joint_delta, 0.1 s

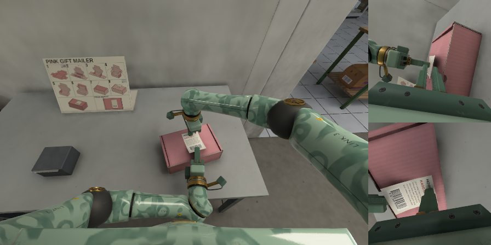R joints 72 6 -97 60 100 -85 -25, 500 -29 875, 0 0 -100, 95 31 0, 0. L joints 30 4 -96 81 -24 -101 48, 398 -54 888, 99 -6 -16, -16 -5 -99, 13. Torso joints 417. Base. Head 0 52. Camera 115 0 1447, 62 0 -79, 0 -100 0

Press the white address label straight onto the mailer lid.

R497497500493499503496500 L510514467538507493497500 T499 B500500500
